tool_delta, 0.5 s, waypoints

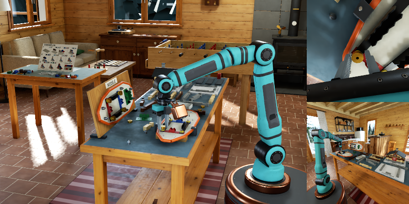R 51 671 1825, 0 100 0, 82 0 57, 34. Base. Camera 735, 0 28 96, 100 0 0

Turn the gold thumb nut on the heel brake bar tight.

R500500500500500440466 B500500500
